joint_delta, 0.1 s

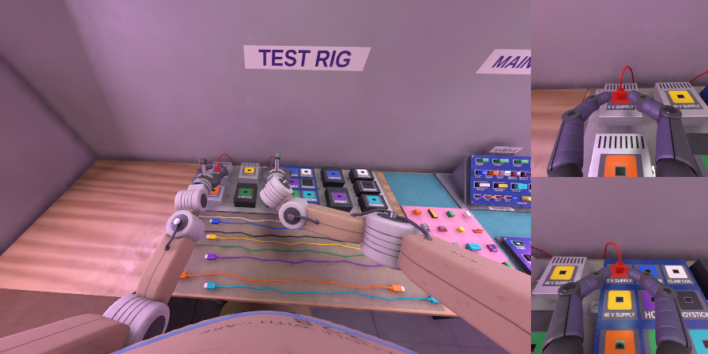R joints 48 -1 -82 68 35 -67 143, 583 -44 902, 86 -7 -50, -8 -100 0, 24, tips 0 -20 146, 0 20 147. L joints 12 -6 -12 90 14 -32 83, 591 198 901, 93 -2 -37, -3 -100 -1, 24, tips 0 20 146, 0 -20 146. Torso joints 530. Base. Head 0 48. Camera 98 1 1398, 67 0 -75, 0 -100 0

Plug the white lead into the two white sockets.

R499498502496494501503499t500500500i500500500 L499498503498498500498501t500501500i500500500 T523 B500500500
